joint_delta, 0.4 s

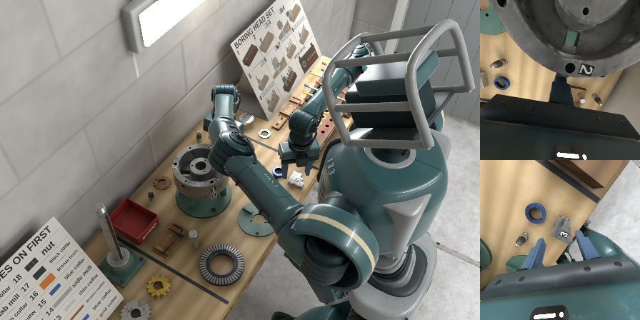R joints 73 53 -100 134 -113 80 -48, 291 -172 54, 0 1 -100, -74 -67 -1, 59. L joints 94 -19 -120 43 -67 77 149, 507 -100 93, 0 11 -99, 100 1 0, 0. Torso joints 383. Base. Camera -70 725 1219, 35 -55 -76, -85 -53 0

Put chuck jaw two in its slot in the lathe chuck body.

L517540498563496484516500 B500500500
